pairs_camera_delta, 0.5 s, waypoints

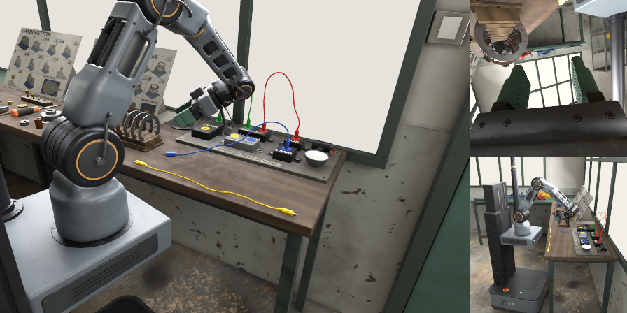R -153 -112 885, -87 47 12, 11 44 -89, 56. Base. Camera 425, 7 -90 -43

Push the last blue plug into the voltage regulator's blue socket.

position x=-32 y=+51 z=+44 rotation rx=-0.3 ry=-3.1 rz=+1.2 grip=-16 | base forward=+0 left=+0 turn_left=+0.0
